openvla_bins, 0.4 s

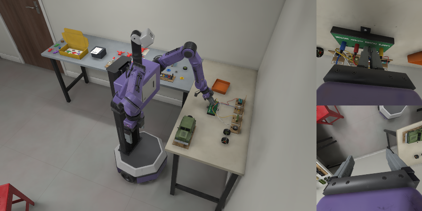R -110 133 1095, 0 70 71, 50 -61 61, 94. L 452 -23 1863, 57 71 41, 36 -67 65, 12. Base. Camera 2134, 0 -70 -71

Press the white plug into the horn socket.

128 128 128 128 128 128 255 128 132 133 128 128 128 0 128 128 128
